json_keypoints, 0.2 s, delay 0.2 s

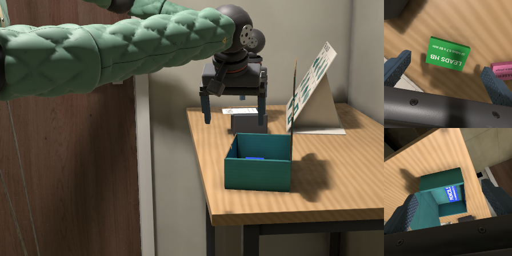R 750 -97 210, 2 42 -91, -100 4 0, 100. L 755 753 80, 0 0 -100, -64 77 0, 110. Base. Camera 829 -1205 471, -15 96 -25, 99 15 -2
{"right": {"points": [747.4, -147.3, 319.2, 809.4, -99.2, 210.4, 689.6, -93.9, 210.6]}, "left": {"points": [754.6, 753.6, 199.9, 713.1, 803.1, 79.7, 796.4, 703.4, 80.0]}, "base": [0.0, 0.0, 0.000]}

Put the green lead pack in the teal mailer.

{"right": {"points": [746.5, -147.7, 319.7, 808.6, -99.6, 211.0, 688.8, -94.2, 211.1]}, "left": {"points": [753.2, 752.9, 173.1, 712.9, 803.4, 53.0, 793.6, 701.5, 53.3]}}
